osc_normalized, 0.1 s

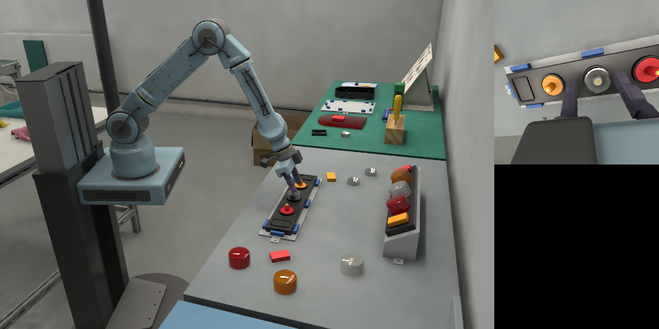R 617 -67 74, 41 -10 -91, -25 -97 0, 50. Base. Camera 595 -1314 719, -10 90 -42, 100 9 -4

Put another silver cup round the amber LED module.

[0.113, 0.087, 0.003, -0.002, 0.035, 0.044, -0.40, 0.000, 0.000, 0.000]
